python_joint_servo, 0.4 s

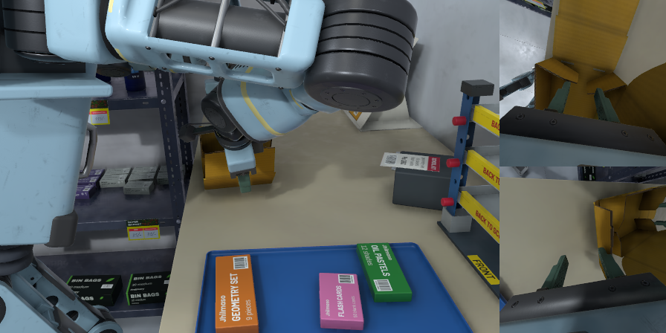R joints 101 52 -117 137 32 -48 131, 359 -124 91, 35 43 -83, 33 77 54, 57. L joints 76 30 -63 91 61 -98 -64, 513 170 86, 1 1 -100, 90 -44 0, 46. Torso joints 460. Base. Camera -72 -806 454, 50 77 -40, 82 -56 -5
right.servo_j([1.766, 0.915, -2.048, 2.387, 0.560, -0.839, 2.289])
right.gripper.move(0.057)
left.servo_j([1.329, 0.522, -1.107, 1.586, 1.059, -1.704, -1.122])
left.gripper.move(0.046)
torso.move(0.460)
base.move(0.000, 0.000, 0.000)

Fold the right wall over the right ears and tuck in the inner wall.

right.servo_j([1.691, 0.768, -1.986, 2.288, 0.442, -0.872, 2.370])
right.gripper.move(0.089)
left.servo_j([1.323, 0.520, -1.113, 1.577, 1.059, -1.702, -1.128])
